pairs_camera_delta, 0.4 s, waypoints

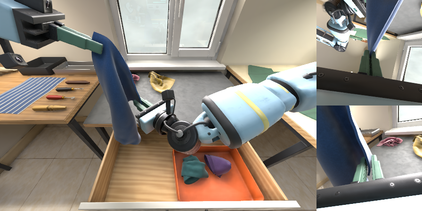R -71 -12 386, -65 -44 62, 76 -44 48, 12. L -136 -131 234, 88 20 44, -22 -66 72, 3. Base. Head 0 43. Camera 607, 0 -73 -68

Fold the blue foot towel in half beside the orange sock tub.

R: position x=+0 y=+0 z=+0 rotation rx=-0.1 ry=+0.1 rz=+0.0 grip=-11 | L: position x=+0 y=+0 z=+0 rotation rx=+0.0 ry=+0.1 rz=+0.1 grip=-2 | base forward=+0 left=+0 turn_left=+0.0
